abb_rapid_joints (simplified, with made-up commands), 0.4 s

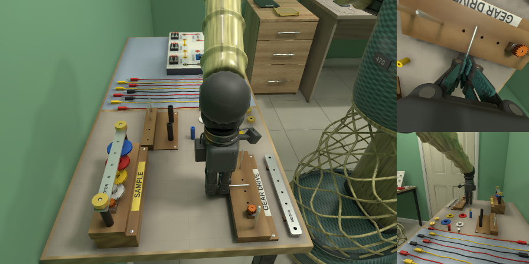R joints 105 3 67 87 -73 -69 -96, 708 222 28, 0 0 -100, 11 99 0, 2. Torso joints 551. Camera 817 577 499, -14 -75 -65, -98 18 1
MoveAbsJ [105.1,2.8,66.7,86.8,-72.6,-68.9,-95.9], v10, fine, tool0;
g_MoveTo 2.1;
Set_torso [550.8];

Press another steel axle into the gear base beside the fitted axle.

MoveAbsJ [107.3,3.6,68.8,87.1,-70.7,-71.5,-96.4], v150, fine, tool0;
g_MoveTo 0.0;
